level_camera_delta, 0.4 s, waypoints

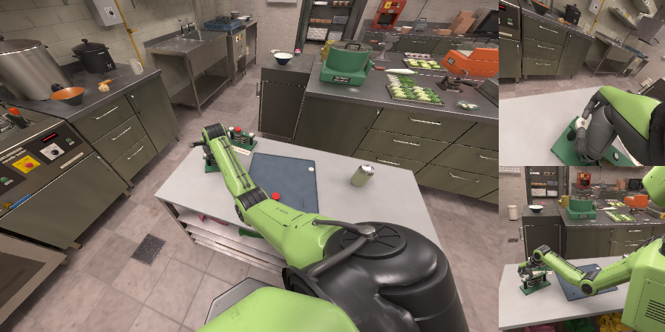R -200 557 556, -13 99 -5, -36 0 93, 8, tips 17 30 106, 18 63 108, 6 44 64, -10 42 56. Head -28 49. Camera 634, 0 75 66, 100 0 0

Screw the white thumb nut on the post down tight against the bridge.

R500500500497512508492t504521488i505478486m500500499r500500500
